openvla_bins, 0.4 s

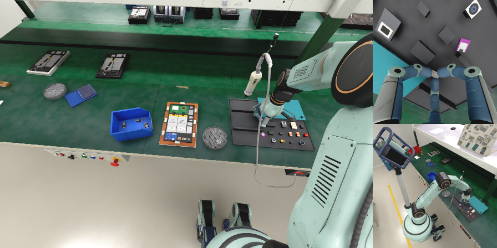R 363 -17 743, -1 52 85, -99 12 -8, 13, tips 0 -15 132, 12 7 132, -13 7 132. Base. Head 5 58. Camera 636, 0 -53 -85

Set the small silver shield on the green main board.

128 124 121 128 128 128 0 128 128 128 128 128 128 128 128 128 128 128 128 128 128
